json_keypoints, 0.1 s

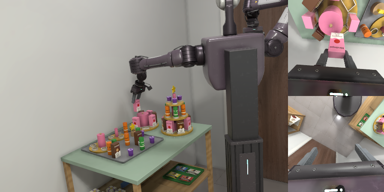R 375 -236 521, 0 0 -100, 0 100 0, 110. L 536 556 203, 25 31 -92, -78 62 0, 43. Base. Camera -1534 467 730, 97 1 -23, -1 -99 -10
{"right": {"points": [375.3, -236.3, 641.4, 375.1, -301.4, 521.5, 375.2, -171.4, 521.4]}, "left": {"points": [506.7, 518.5, 312.6, 511.9, 575.5, 202.6, 561.1, 536.6, 202.7]}, "base": [0.0, 0.0, 0.000]}

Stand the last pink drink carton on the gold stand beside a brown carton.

{"right": {"points": [375.4, -236.4, 641.7, 375.0, -301.6, 521.8, 375.2, -171.6, 521.6]}, "left": {"points": [546.1, 537.4, 302.4, 552.7, 593.9, 192.7, 599.4, 557.8, 192.8]}}
